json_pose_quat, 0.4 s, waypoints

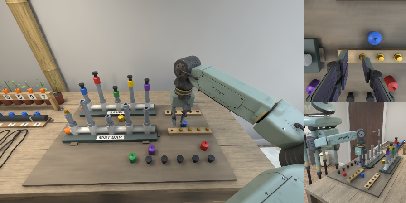R 659 -116 91, 0 0 -100, 2 -100 0, 26. Base. Head 0 35. Camera 244 0 489, 82 0 -58, 0 -100 0
{"arm": {"position": [0.659, -0.116, 0.091], "rotation": [0.001, -1.000, -0.012, -0.002], "gripper": 0.026}, "base": [0.000, 0.000, 0.000], "head": [0.003, 0.618]}

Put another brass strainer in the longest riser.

{"arm": {"position": [0.650, -0.134, 0.076], "rotation": [0.000, -1.000, -0.012, 0.000]}, "head": [0.004, 0.616]}
